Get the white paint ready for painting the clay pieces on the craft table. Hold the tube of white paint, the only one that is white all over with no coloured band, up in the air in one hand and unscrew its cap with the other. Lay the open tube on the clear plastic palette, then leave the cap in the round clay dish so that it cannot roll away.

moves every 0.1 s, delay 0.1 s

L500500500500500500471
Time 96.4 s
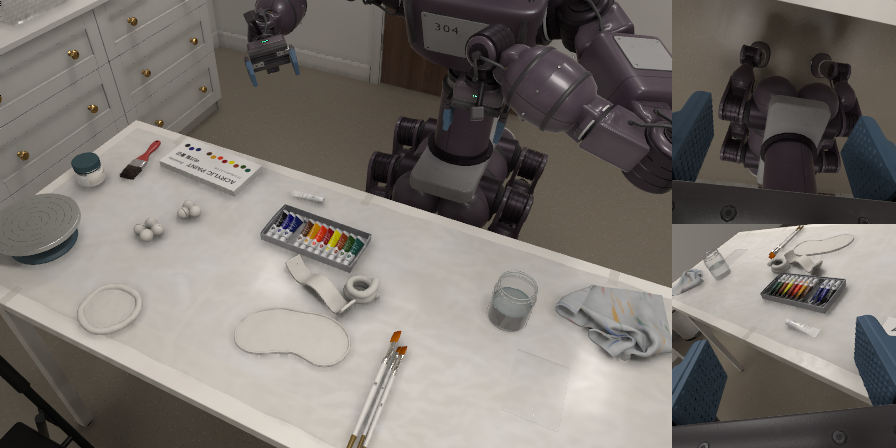C544 R458659541526515405404516476094e481645664 L564660481499600499410500544094e630637429

L496501500501498500500e498496499
L489503501502495501500e495491498
L478506502505489502500e488496499
L467510504508483503500e480508501
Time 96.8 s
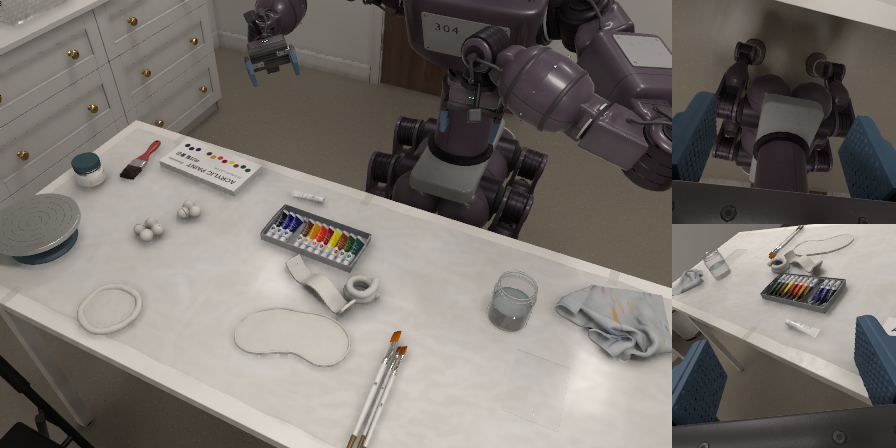C544 R458659541526515405404516476094e481645665 L560661482498600503407497537076e627635429

L455514504510478503500e473520504
L446516505512474504500e468525507
L441516506513472505500
L440517506514471505500
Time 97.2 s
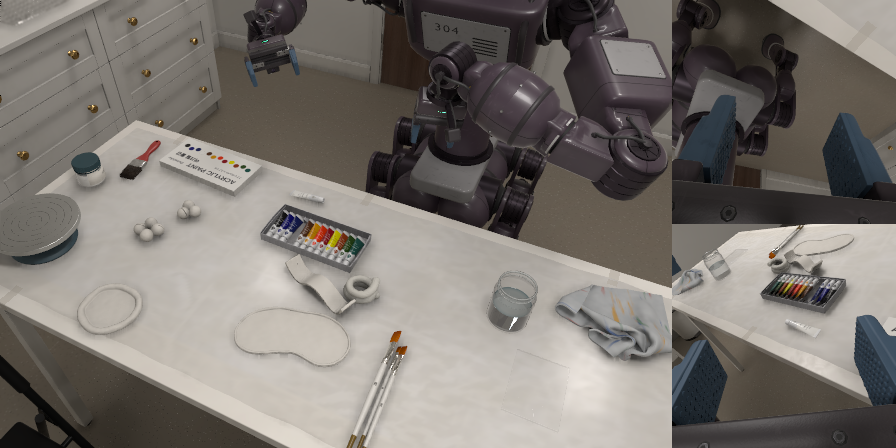C544 R458659541526515405404516476094e481644664 L538667484489598518401489500065e614645432

L440517505514470505500e469533517
L440516505513470505500e470535520
L440516505513471505500
L439517505513471506500
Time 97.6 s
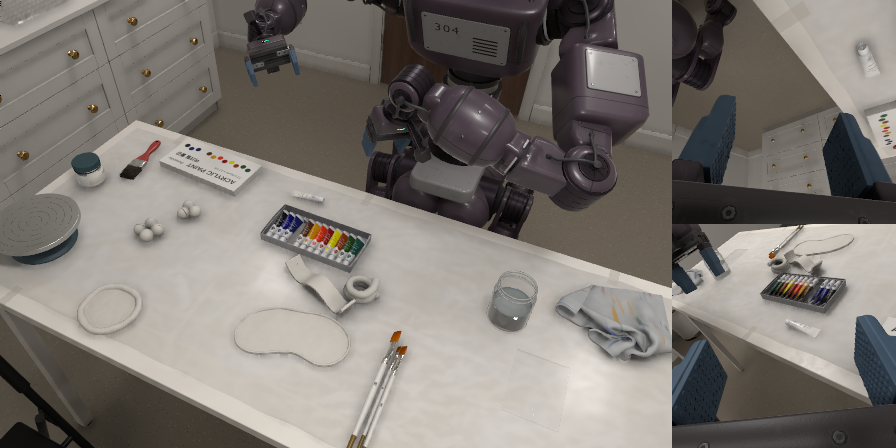C544 R458659541526515405404516476094e481644665 L512674486473592529411488456065e601658439

L439516504513470506500
L439516503513470505500
L444515503512472505500
L451513503511476505500
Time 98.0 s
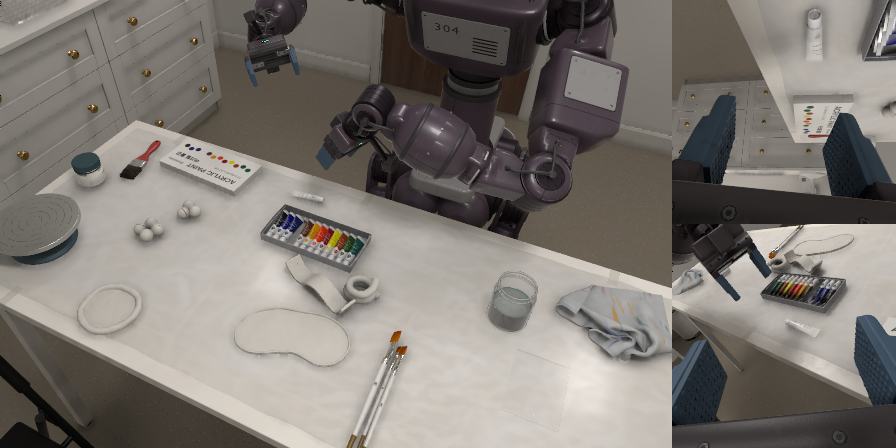C544 R458660541526515405404516476094e481644664 L487681488454584530438494422065e588668450

L462509502508481504500
L474506501505487503500e486515521
L486503500503493502500e492514517
L495502500501497501500
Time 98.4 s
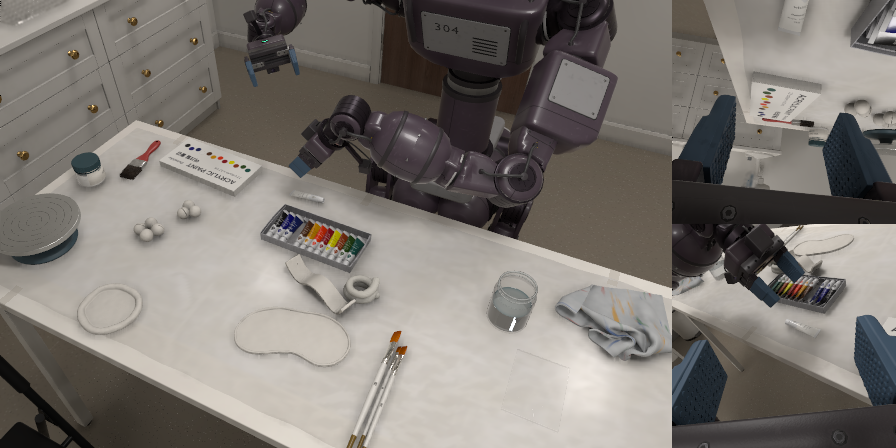C544 R458660541526515405404516476094e481644664 L475684488446579528455500411065e582674459

hold
hold
L500501500500500500473
L500504500499500498500e498503504
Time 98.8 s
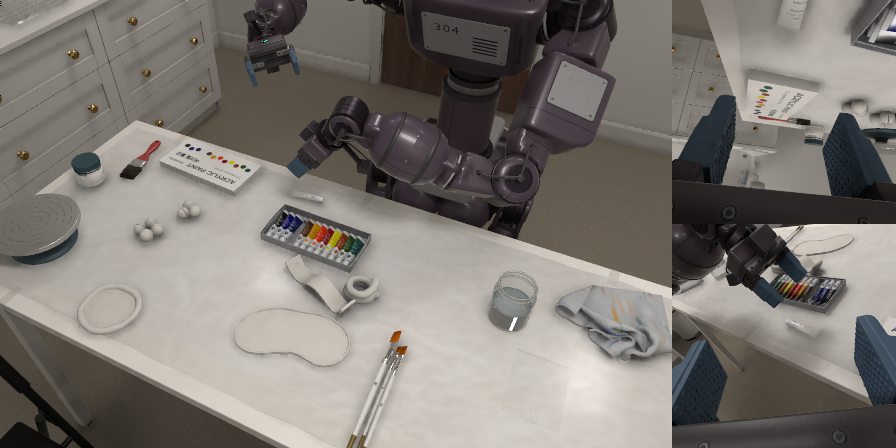C544 R458659541526515405404516476094e481645665 L475684488445579527456500410065e582675459

L499509501498500496500e494505508
L498517502496500492500e490506512
L498524502495500489500e486507517
L497529503494501487500e484509523
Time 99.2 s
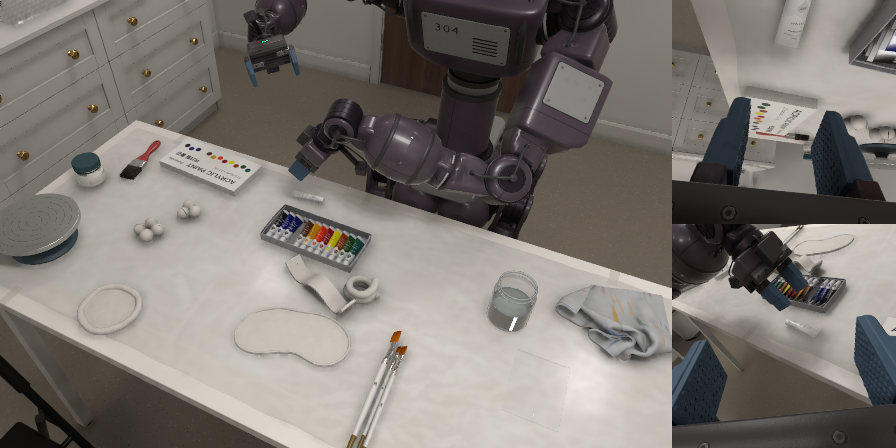C544 R458660541526515405404516476094e481645664 L474691489454586523456500410038e578677464

L497532504493501487500e484510526
L498531504494500489500e488507520
L499527502496500492500
L500521500
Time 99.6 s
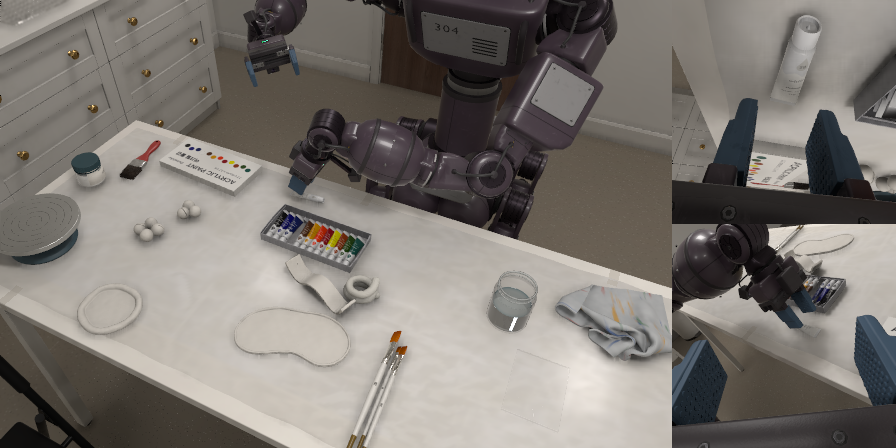C544 R458660541526515405404516476094e481644664 L473704490468593516455501411038e572680472

L500516500499500499500
L500511501
L500507500
L500504500
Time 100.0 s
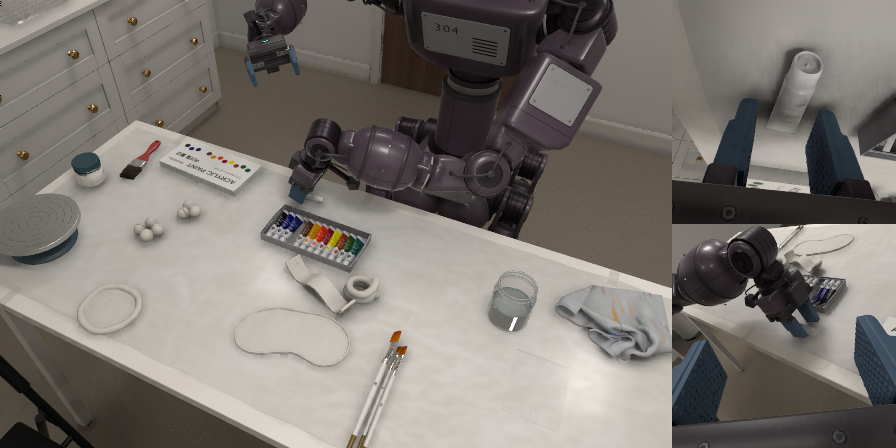C544 R458659541526515405404516476094e481645664 L473709490469594516455500411038e573681474

L500501500
hold
L500501500500500500477
hold
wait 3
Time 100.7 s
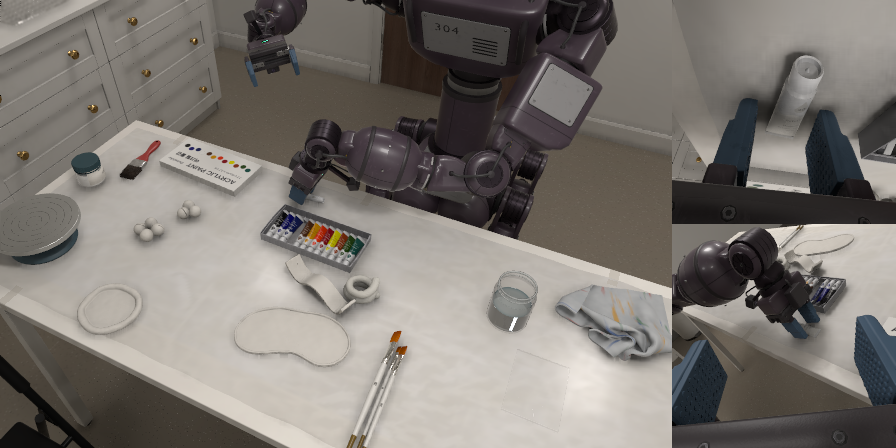C544 R458660541526515405404516476094e481645664 L473709490469594515455500411034e573681474

hold
hold
hold
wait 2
R502499494502499497497 L500497501
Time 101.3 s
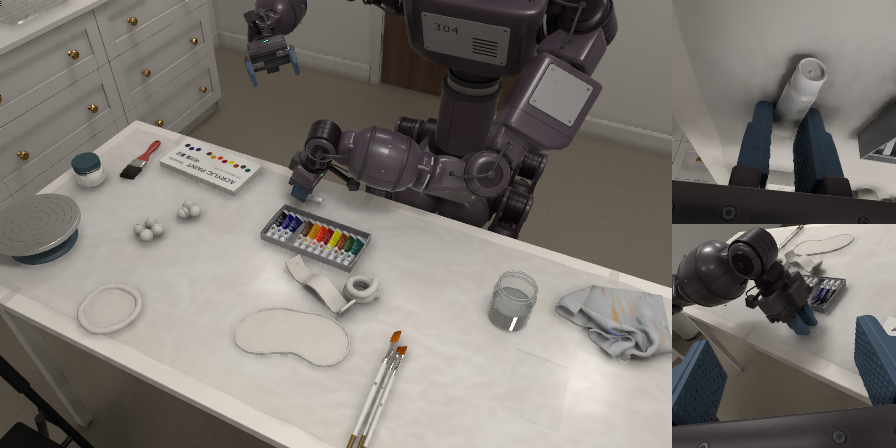C544 R458660541526515405404516476094e481645664 L473709490469594515455500411019e573681474

R505498486504498493500 L500491500
R510496474507496487500 L500483499499501500500
R513494464510494481500 L502477497498502500500
R516493455514493478497e438476460 L507473492495507500500
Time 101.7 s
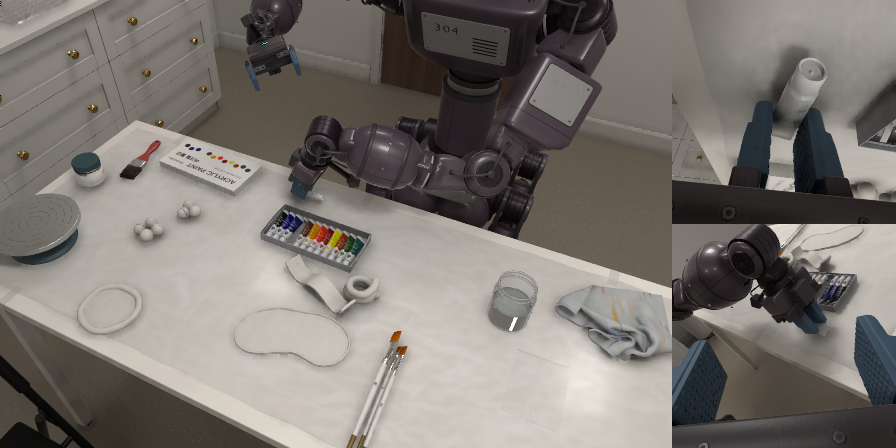C544 R461658533533518407409531474091e466637657 L474704490469594515454499411019e572680472

R517492450516493476500e438480449 L513473486492512500500
R519491448518494477497e442480441 L520476479487518500500e512483471
R518491449519495478500e447474435 L525479475483523500500e517481467
R518492456518496482497e458470439 L526484474483523500500e519482469
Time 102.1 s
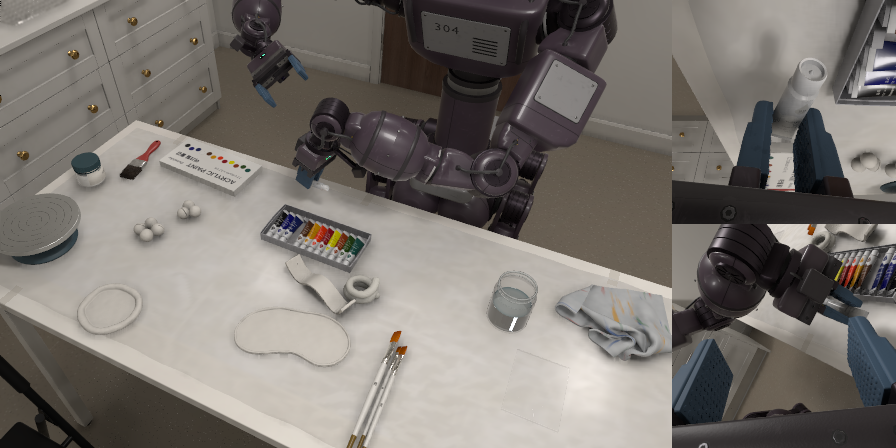C544 R468655515547524415425562476085e446631640 L479695485471595508441488420019e574675465

R518492464516497485500 L524486476485521499500
R519492470515498487497 L522487478486520499500
R515493476512498490500 L517491483489516499500
R510495485508499494497 L511495488493510498500
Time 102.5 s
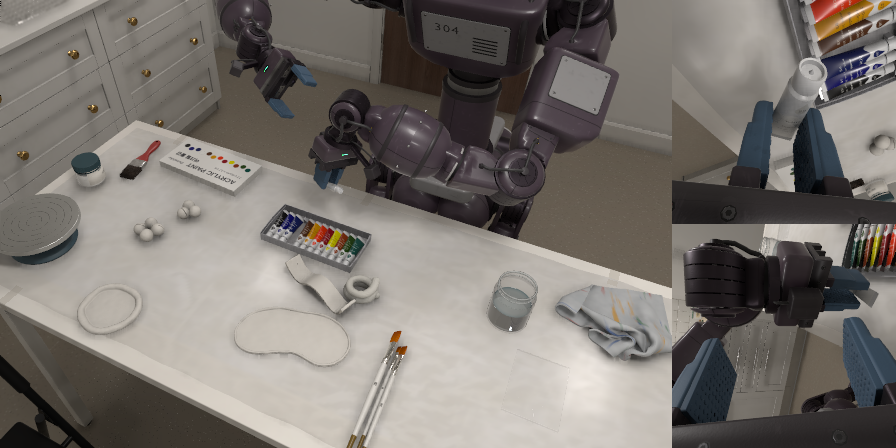C544 R477651497559532426445583493079e430614612 L490688473471596493417472451019e584667451

R508497491505500496500 L507495493495507498500
R508497492505500497497 L506495494495506499500
R508497491505500497500 L508497493495506499500
R508497492505500497497 L507497492496506499500
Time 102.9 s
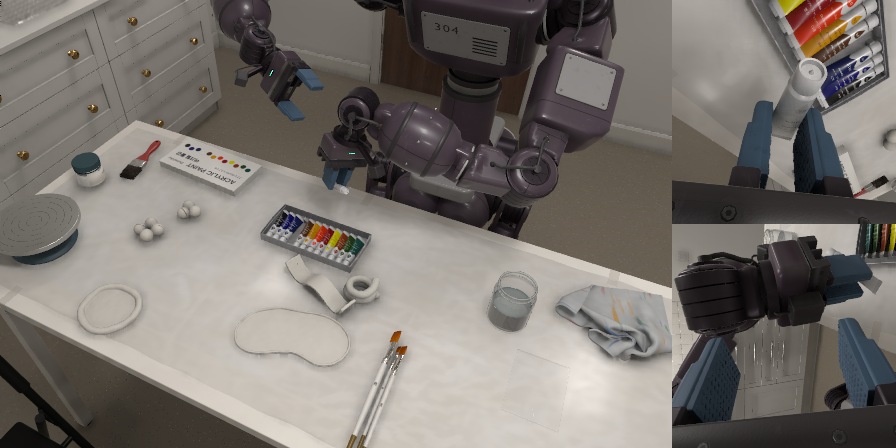C544 R480650493561534429450587499073e429610606 L493686471472595489413470461019e586665449

R508497492505500497500 L506496493496506499500
R508497492506500497497 L507495493496506499500
R508497492506499496500 L507496493496506499500
R508496491506499496497 L507496493495507499500
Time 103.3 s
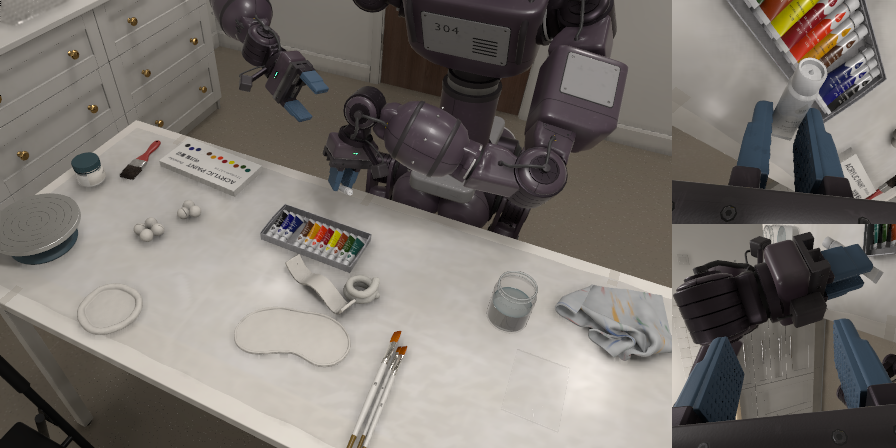C544 R484648489563538432455589507067e427606598 L496684467473595485409470473019e589662446

R510496488507500496500 L508495491494508499500
R512496486508500496497e494513481 L510494489493509498500e509487489
R512496485509500496500e494516480 L511494489493510498500
R511496485510501495497e495516479 L511493489493510497500
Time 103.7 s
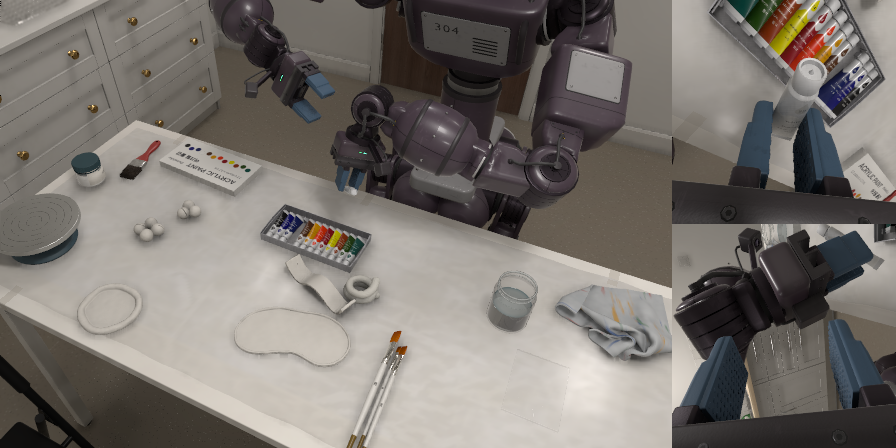C544 R489647484566541437460590517061e425612590 L500682463473594480406470487019e593657441

R512495485510501495500e496515477 L511494489493509497500
R513494483511501495497e496517474 L512492488492510497500
R515495475515501494500e497525461 L517491483489515496500
R518493466520502493497e500530448 L522487476486520494500
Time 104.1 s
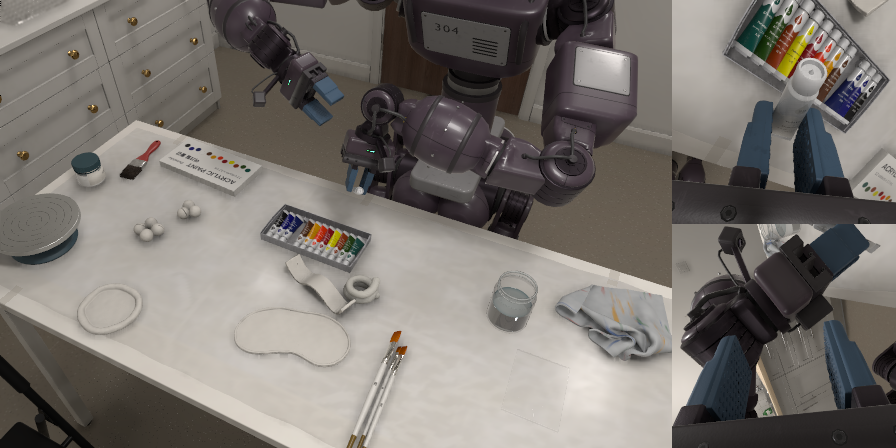C544 R493645478568544442466590529055e424617582 L505679459473593474404473502019e596654438

R523491461524504493500e505530437 L526484473483523492500
R525489456527506493497e511522428 L529482471481525490500
R526490451530508494500e516508423 L532481468480526488500
R526489449531510496497 L533481466479526486500
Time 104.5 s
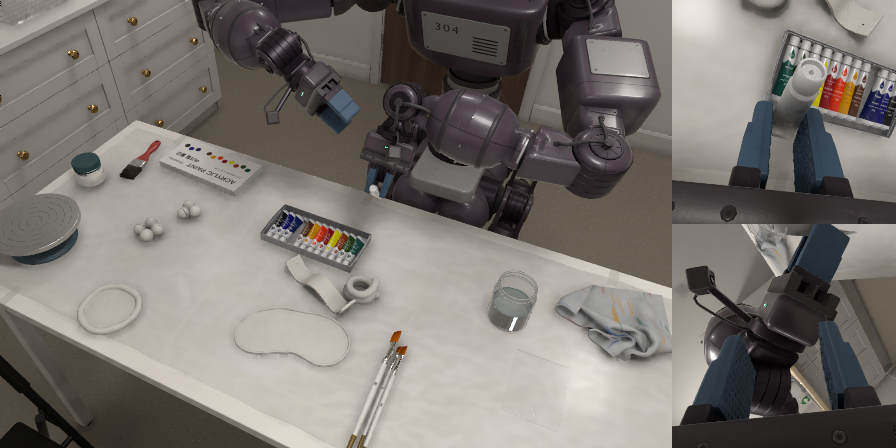C544 R503641459571556457480574564049e427629548 L517672446472587459410492543019e611638430

R526488450530511498500 L533479467478526485500
R525489452529512500497 L533478468478526485500
R525493456527512501500 L531481469480524484500e538465497
R524499462522510501497 L527484472482521485500
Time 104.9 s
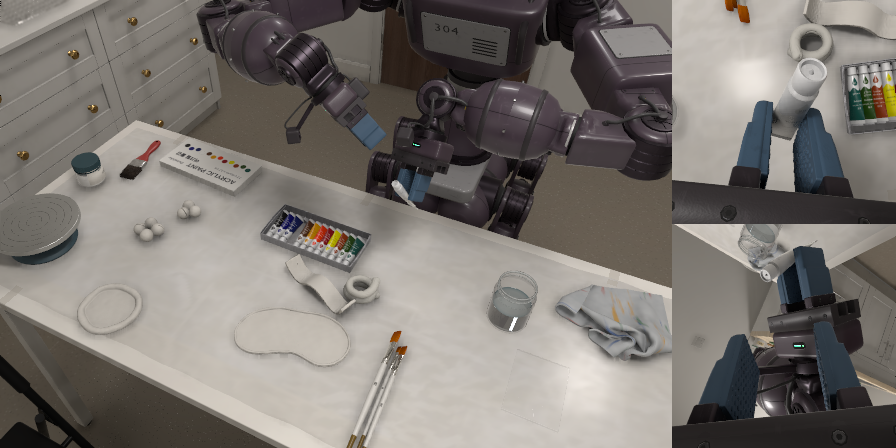C544 R514636438567569474494540592043e441622519 L531663432471577443435528570019e627623427

R522505472515508501500 L521485478485516488500
R519511482509505501497 L515490486490511492500
R514513490 L509495491494506495500
R509511495501501500497 L503498496497503498500
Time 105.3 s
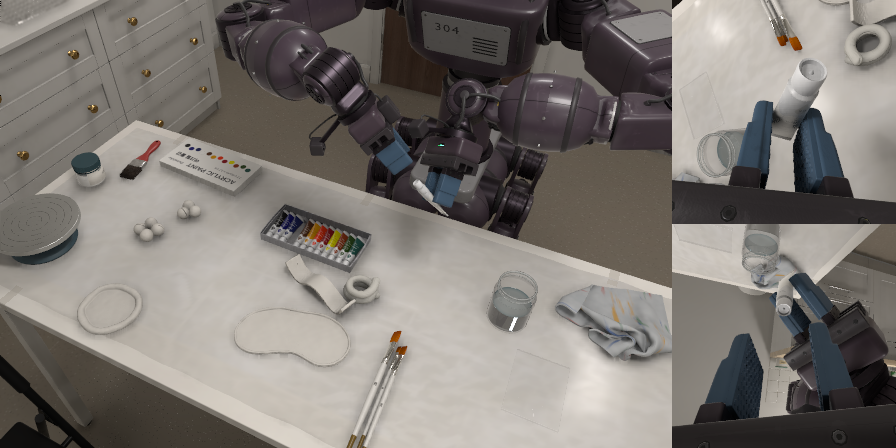C544 R523639427564575483503520598037e450621508 L539658424470570435457551574019e636617428

R505506498
R502502499500500500497 L500499500500500500500
hold
R500500500500500500497
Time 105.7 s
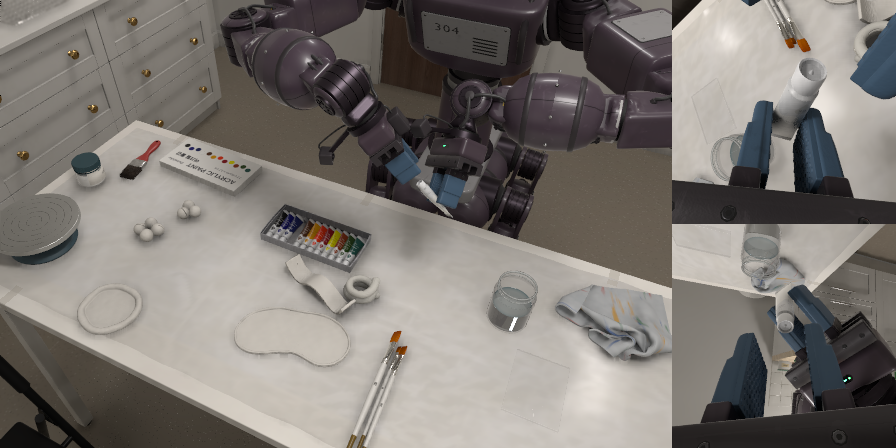C544 R526641426564575483503520598031e451621507 L540657423470569434458553574019e636617428

hold
R500500500501501499500
R500501500503504499500
R501503500506508498500
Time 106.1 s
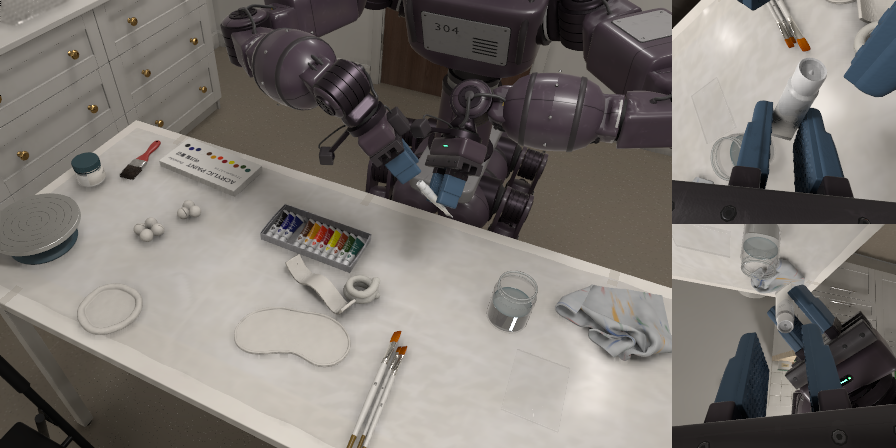C544 R525641426564575483504518598028e451621507 L540657423470569434458553574019e636617428

R503503500510512497500
R504505500514516497500
R505505500517520496500
R506505500517521495500
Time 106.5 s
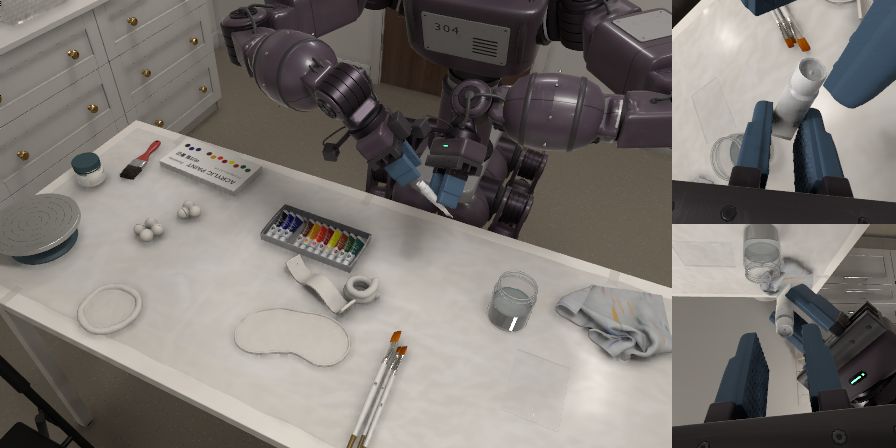C544 R526643426564575483520504598028e451621507 L540657423470569434458553574019e636617428

R505505500516519496500
R504504500513515497500
R503503500509511497500
R501502500505506498500
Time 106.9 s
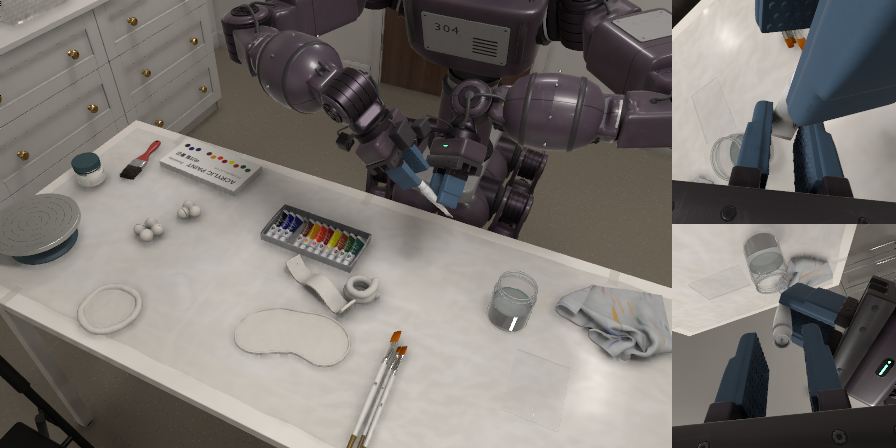C544 R529645426564575483546481587028e452619506 L540657423470569434458553574019e636617428

hold
R500500500500501500500
hold
hold
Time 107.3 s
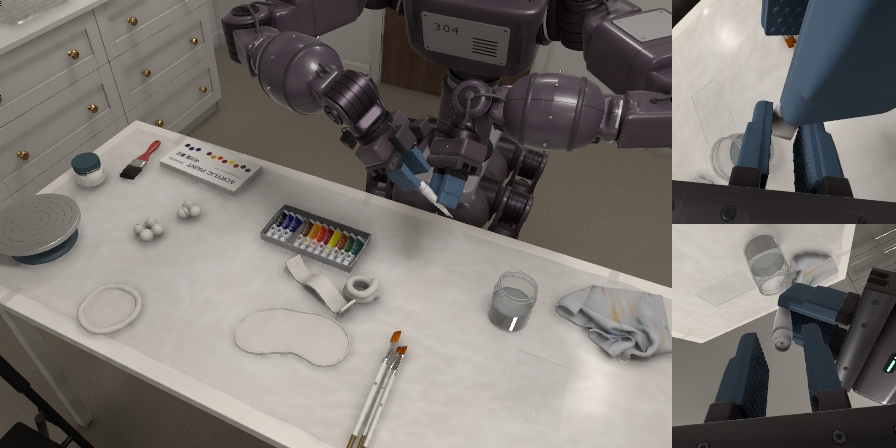C544 R529645426564574482551476583028e451619506 L540657423470569434458553574019e636617428

R502502499
R505505499
R506506499
R505505499
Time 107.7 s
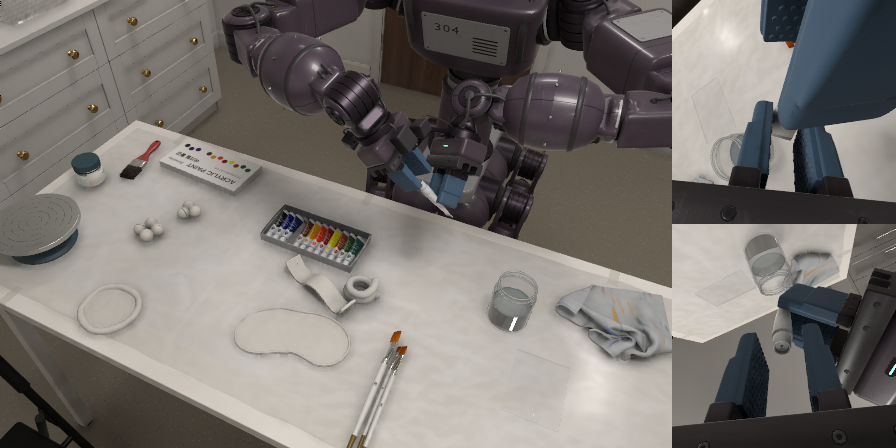C544 R530646426564574482551476583028e452620506 L540657423470569434458553574019e636617428

R503503499
hold
hold
R500500500500500500495
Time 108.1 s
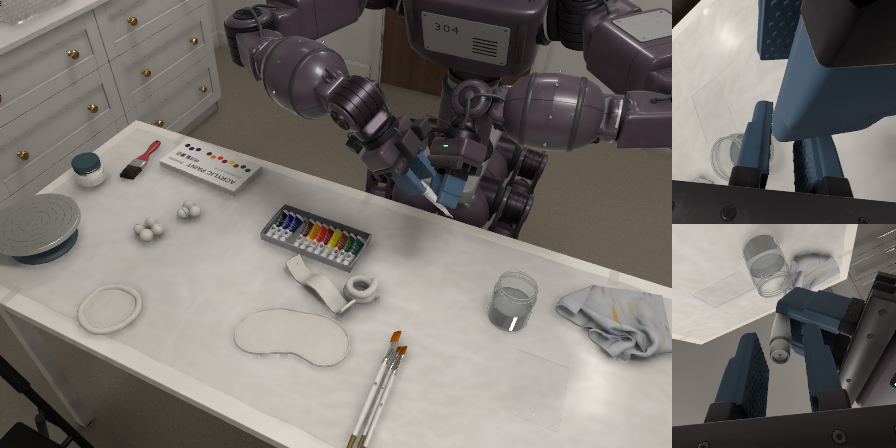C544 R531647426564574482550476583028e453620505 L540657423470569434458553574019e636617428

hold
hold
R500500500500500500495
hold
R500500500500500500495
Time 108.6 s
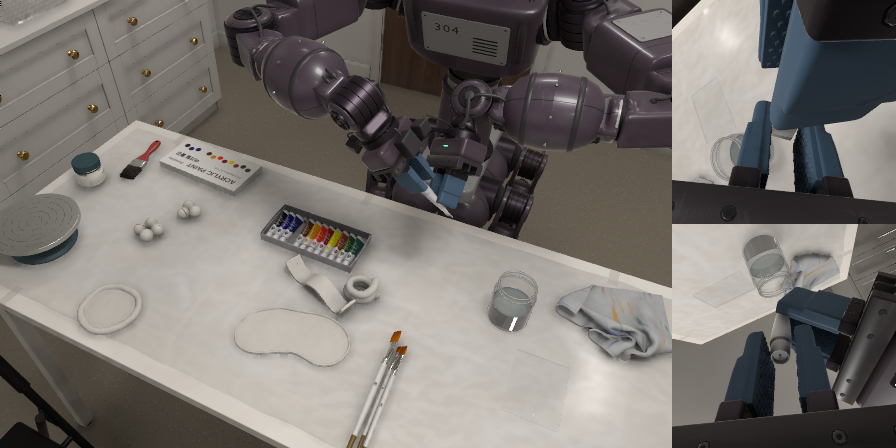C544 R531647426564574482551476583019e453620505 L540657423470569434458553574019e636617428

hold
R500500500500500500496
hold
R500500500500500500496
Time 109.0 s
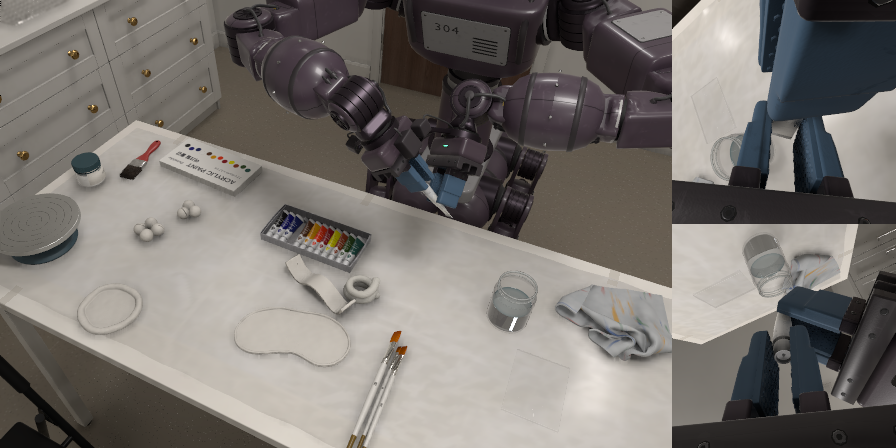C544 R531647426564574482551476583012e453620505 L540657423470569434459553574019e636617428

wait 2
R500501501499498501500
R500501501494492502500
R500500500487485504500 L500500500
R500500500478474506500
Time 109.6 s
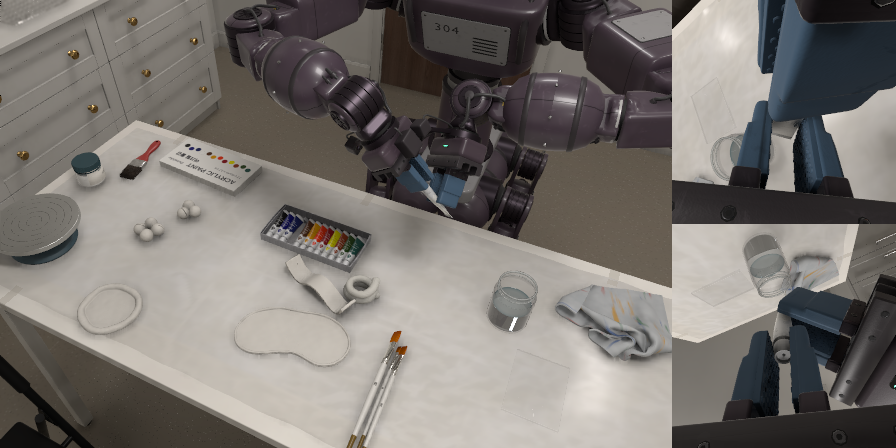C544 R531648426564575482544483588012e453621505 L540657423470569434459553574019e636617428

R500500500470465508500
R500500500467461509500
R501500500466460509500
R501500500466460509500
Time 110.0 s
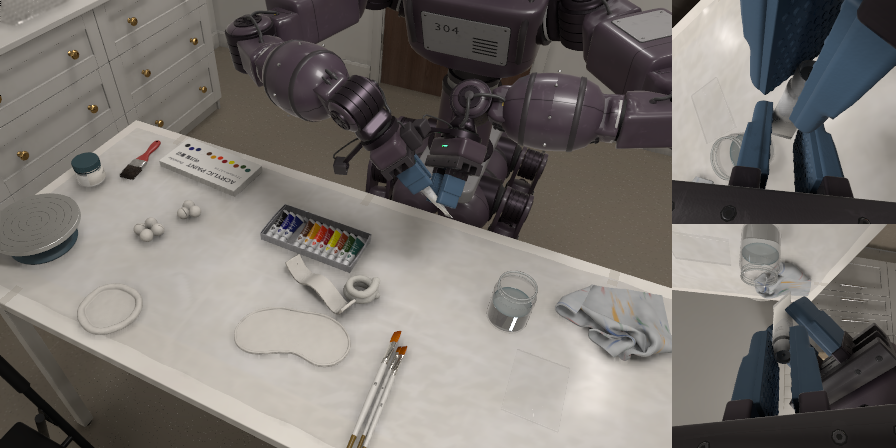C544 R531648426564575482503521598012e453624505 L540657423470569434459553574019e636617428

R501500500466460509500
R500500500466460509500
R501500500466459509500
R501500500466459509500
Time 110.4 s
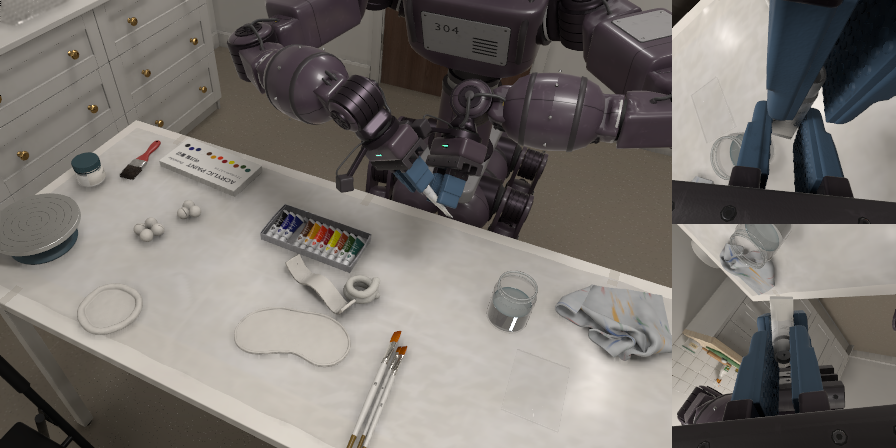C544 R531648426564575482448560561012e454629505 L540657423470569434458553574019e636617428

R501500500466460509500
R501500500466460509500
R501500500466460509500
R501500500466460509500
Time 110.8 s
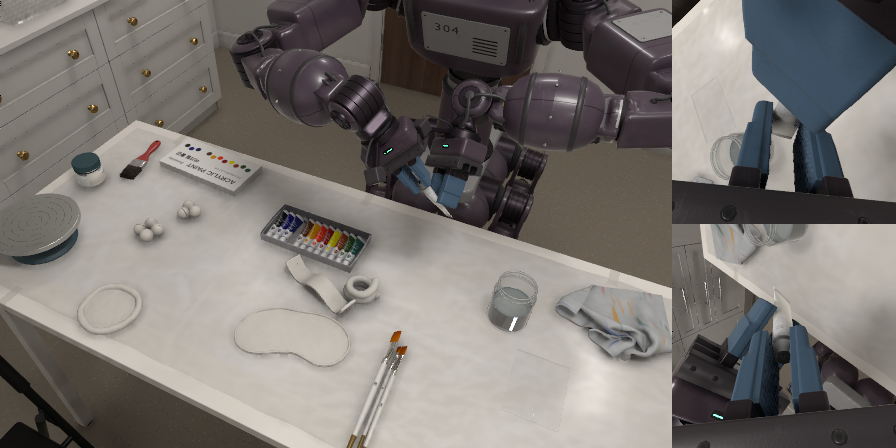C544 R531647426564575482423563488012e455632505 L540657423470569434458552574019e636617428

R501500500466460508500
R501500500466459508500
R501500500466459509500
R501500500466460509500
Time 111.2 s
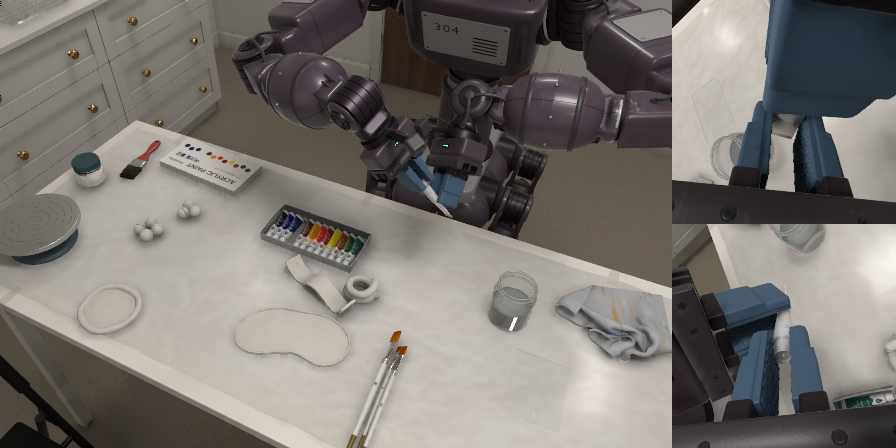C544 R531648426565574482444530423012e456635504 L540657423470569434458552574019e636617428

R502500500466460509500
R502500500466460509500
R502500500466459509500
R501500500466459509500
